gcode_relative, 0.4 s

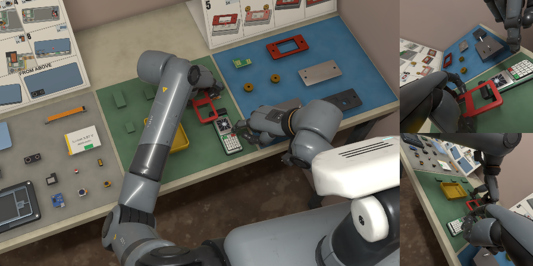R 421 -54 75, 1 1 -100, 81 59 1, 0, tips 35 77 94, 29 109 121, 6 40 65, -13 38 59. L 590 48 35, 0 0 -100, -32 95 0, 25, tips 16 -18 108, 27 -75 109, 6 -44 64, -13 -42 57. Base. Camera -57 234 1087, 46 -14 -88, -24 -97 2

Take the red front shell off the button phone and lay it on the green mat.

T1 G91 G1 X-0.5 Y0.0 Z0.2
T2 G91 G1 X62.9 Y36.2 Z-3.2 A0.0 B0.0 C0.0 S10.4
